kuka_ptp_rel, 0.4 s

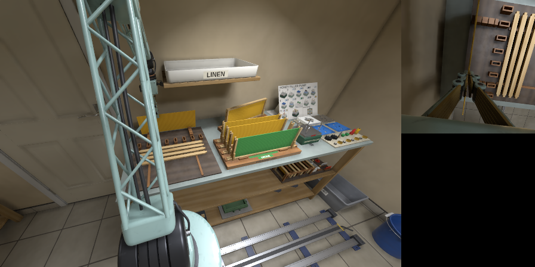R joints 90 28 100 0 52 91, 30 -744 173, 1 0 -100, 2 100 0, 2. Torso joints 35. Base. Head -106 37. Camera -44 126 629, -22 -77 -60, -96 27 0

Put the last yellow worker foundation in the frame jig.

PTP_REL {A1 0.03, A2 -0.50, A3 -0.48, A4 0.00, A5 0.96, A6 -0.03}
GRIP(0.0)
